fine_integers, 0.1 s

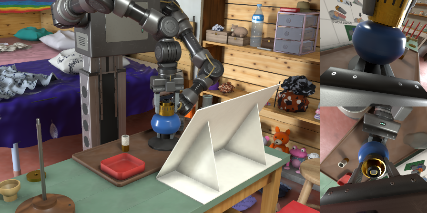R 566 -97 144, -1 0 -100, 31 95 0, 57. L 564 -95 43, 69 -70 -14, -71 -70 0, 36. Camera 1628 -882 592, -77 55 -32, 58 82 2
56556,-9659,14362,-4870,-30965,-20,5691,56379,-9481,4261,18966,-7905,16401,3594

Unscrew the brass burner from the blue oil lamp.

56757,-9706,14446,2773,-31307,19,4698,56355,-9421,4190,19048,-7967,16304,2211
